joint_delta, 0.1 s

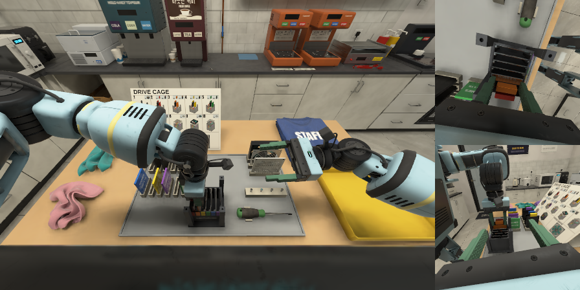R joints 53 65 -55 117 -34 44 -91, 380 -140 245, 2 99 -17, 99 1 17, 88. L joints 111 21 -111 118 -90 71 5, 338 58 134, 0 1 -100, -100 1 0, 50. Torso joints 501. Base. Head 0 46. Camera 117 0 586, 69 0 -72, 0 -100 0

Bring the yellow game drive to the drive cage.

L517508516506522513494500 B500500500 E501500
